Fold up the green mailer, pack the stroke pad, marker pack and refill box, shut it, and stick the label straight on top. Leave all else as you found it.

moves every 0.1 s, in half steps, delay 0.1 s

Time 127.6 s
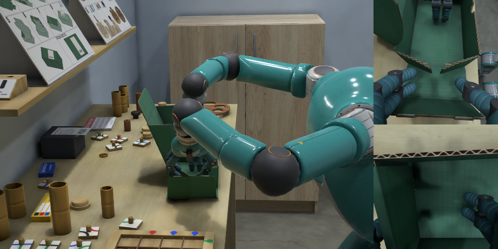C517 R499655661500600503497503400077t500451646i512547646m488544646e528597728 L497643607502582558600500497054t500536645i512465647m488465647e537606512

hold
hold
L498500499501500498500
hold
hold
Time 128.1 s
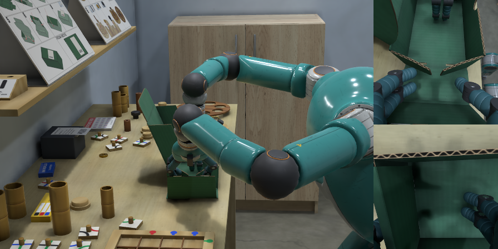C517 R499655661500600503497503400077t500451646i512547646m488544646e528597728 L497645608502581559600500497054t500536645i512465647m488465647e537608512

hold
hold
L496502499
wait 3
R502516505 L501518513504500500500t500508500i500492500m500493500
R507520511 L505534527511500500500t500515500i500485500m500485500
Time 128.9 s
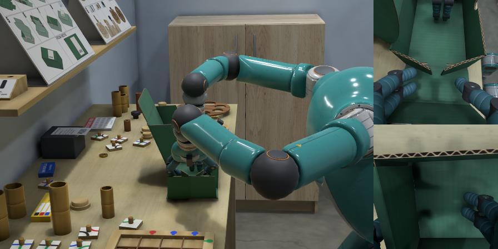C517 R499655661500600503497503400077t500452646i512547646m488545646e528597729 L497646609502580560600500497056t500537645i512464647m488464647e536609512

R507520511 L503532531513500500500
Rt500504500i500497501m500499501 L501518532515500501500i500490500e496518505
R504518506507500498500t500506500i500495501m500496501 L501510532517500500500i500494500e496514505
Rt500506500i500494501m500495501e496496492 L502508530517500500500i500495500
Rt500506500 L502508530515500499500
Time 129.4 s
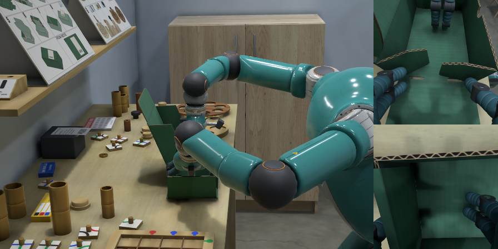C517 R499655662499600502496502400076t500455646i512549646m488547646e529597730 L497651617502571570600500497083t500550645i512450647m488450647e536614513

Ri500493501 L500504530515500499500t500502500i500497499
R505520504t500505500i500494501 L500506530515500499500
Rt500504500i500495501m500496501 L498504527515500499500i500496499
Rt500503500m500497501 L499502519t500503500
Ri500496501
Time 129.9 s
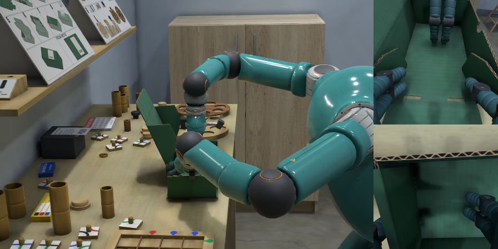C517 R499655662499600502496502400076t500455646i512549646m488547646e529596730 L498652623502562578600500498083t500551645i512450646m488450647e536619514

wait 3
Li500496500
Lt500503500
hold
hold
L499498497
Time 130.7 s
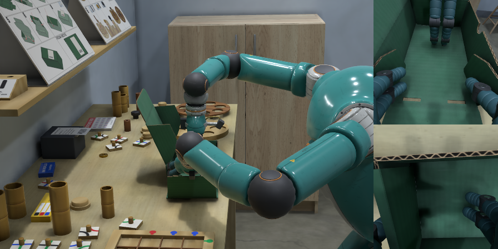C517 R499655662499600502496502400076t500454646i512549646m488547646e529596730 L498652623502562579600500498084t500552646i512450647m488450647e536619514

L497492473485502501500
L496484447470502502500
L497466435466500500500
L498448435470498500500t500501500
L498428442477496500500t500498500i500502500
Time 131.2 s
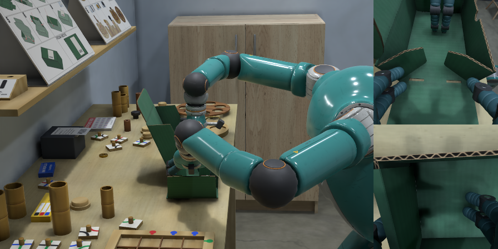C517 R499655662499600502496502400076t500454646i512549646m488547646e529596730 L497648614502574567600500497088t500553646i512447647m488450647e537611512

L499422451482490496500i500503500
L501444462490468488500
L503472475496446482500
L504492484499438478500
L502498488502438477500
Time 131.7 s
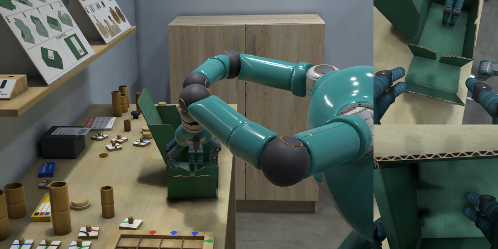C517 R499655662499600502496502400076t500454646i512549646m488547646e529596730 L498633601493583555596491526085t500552646i512449646m488450647e543598507

L503500491502436477500
L503500491502436477500
L502500490501436479500
L502500490500436477500
L503498491500436477500
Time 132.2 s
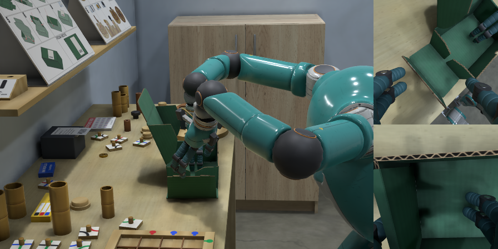C517 R499655662499600502496502400076t500454646i512549646m488547646e529596730 L498632598480585549566474571085t500552646i512449646m488450647e546595506

L503498491501436479500e497484507
L502500490501436479500
L502500490501440479500
L500500494500462487500
hold
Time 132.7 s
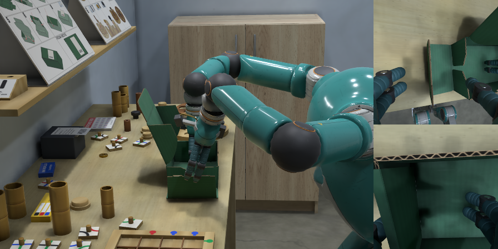C517 R499655662499600502496502400076t500454646i512549646m488547646e529597730 L499632595473590535509466594085t500552646i512449646m488450647e545592507

L498500499501498498500
L499500502
hold
L499502502t500497500i500505500m500504500
L497508501t500489500i500512500m500512500
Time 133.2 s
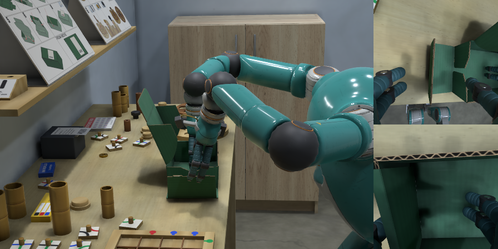C517 R499655662499600502496502400076t500454646i512549646m488547646e529597730 L499632595473590534503466594085t500552646i512449646m488450647e545592507

L499516504i500512500
L498520506502500501500t500491500i500512500m500512500
L498520506t500494500i500512500m500512500
L499518504503500499500t500496500i500512500m500512500
L499518504t500489500i500512500m500512500
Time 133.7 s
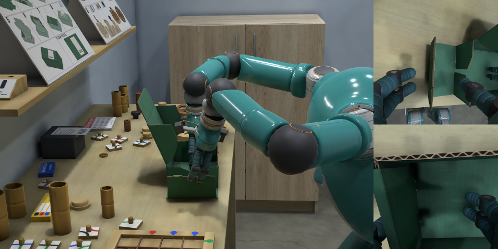C517 R499655662499600502496502400076t500454646i512549646m488547646e529597730 L499637596473590535503464593054t500539646i512467647m488468647e544594507

L499518502502500501500t500488500i500505500m500506500
L499518504t500488500i500505500m500505500
L499518504t500497499m500504499
L499518504503500499500t500491497i500511498m500511498
L499518502t500496499i500502499m500503499
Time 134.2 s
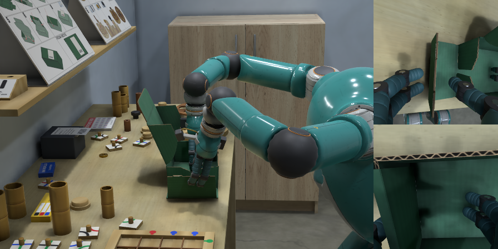C517 R499655662499600502496502400076t500454646i512549646m488547646e529597730 L499641597473589537503463593032t500527645i512476646m488478646e544595507

L497516501t500490498i500505499m500506499
L497514503t500502501i500498501m500497501
L499516504t500502501i500498501m500496501
L499516502t500504502i500497501
L499514502
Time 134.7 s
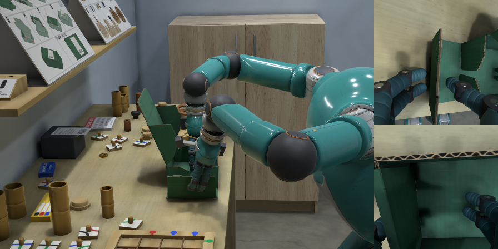C517 R499655662499600502496502400076t500454646i512549646m488547646e529597730 L499646597473589537503462593028t500524645i512478646m488478646e544597507

hold
hold
hold
Lt500495500i500505500m500505500
hold
Lt500495500m500505500
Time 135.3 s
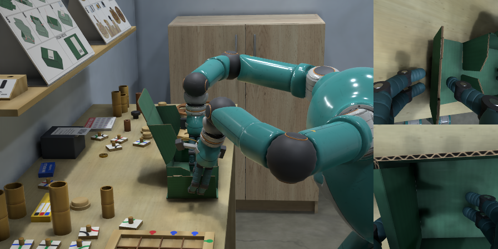C517 R499655662499600502496502400076t500454646i512549646m488547646e529597730 L499646598473589537503462593024t500521646i512480647m488480647e544598507

Lt500495500i500505500m500505500
Lt500495500i500505500m500505500
Lt500495500i500505500m500505500
Lt500495500i500505500m500505500
Lt500495500i500505500m500505500
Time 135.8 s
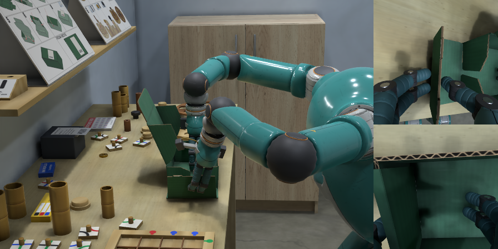C517 R499655662499600502496502400076t500454646i512549646m488547646e529597730 L499646598473589537503462593012t500515646i512486647m488486647e544598507

Lt500495500i500505500m500505500
Lt500495500i500505500m500505500
Lt500495500i500505500m500505500
Lt500497500i500505500m500501500
Lt500495497i500503498m500504498
